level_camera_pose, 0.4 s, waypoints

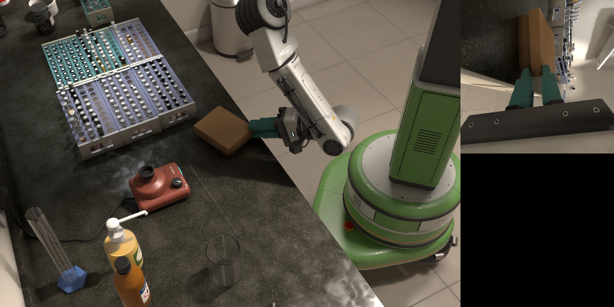R 16 949 931, -91 30 28, -30 -95 5, 18. Camera 984, -4 74 67, 100 5 0
R504737483409530528470405505018

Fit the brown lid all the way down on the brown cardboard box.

R504737483408529528471404504033
